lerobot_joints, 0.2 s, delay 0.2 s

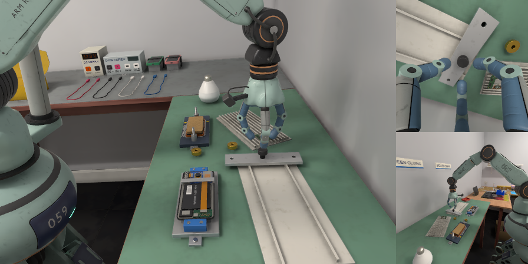R joints -22 36 87 -3 50 -75, 508 211 81, 0 0 -100, -15 99 1, 41, tips 0 -28 146, 24 14 146, -25 14 146. Torso joints 275. Base. Camera 531 -441 430, -24 86 -45, 97 23 -8
{"j1.pos": -21.9, "j2.pos": 36.1, "j3.pos": 86.7, "j4.pos": -3.5, "j5.pos": 49.8, "j6.pos": -74.5, "grip.pos": 29, "thumb_x.pos": 0.0, "thumb_y.pos": -28.3, "thumb_z.pos": 146.3, "index_x.pos": 24.5, "index_y.pos": 14.5, "index_z.pos": 146.5, "middle_x.pos": -24.7, "middle_y.pos": 14.1, "middle_z.pos": 146.5, "t1.pos": 274.8, "forward.pos": 0.0, "left.pos": 0.0, "turn_left.pos": 0.0}

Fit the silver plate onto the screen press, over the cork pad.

{"j1.pos": -22.0, "j2.pos": 37.5, "j3.pos": 86.4, "j4.pos": -3.7, "j5.pos": 48.9, "j6.pos": -74.1, "grip.pos": 20, "thumb_x.pos": 0.0, "thumb_y.pos": -22.3, "thumb_z.pos": 144.4, "index_x.pos": 16.5, "index_y.pos": 9.5, "index_z.pos": 143.5, "middle_x.pos": -16.8, "middle_y.pos": 9.2, "middle_z.pos": 143.5, "t1.pos": 274.8, "forward.pos": -0.2, "left.pos": -0.1, "turn_left.pos": 0.0}
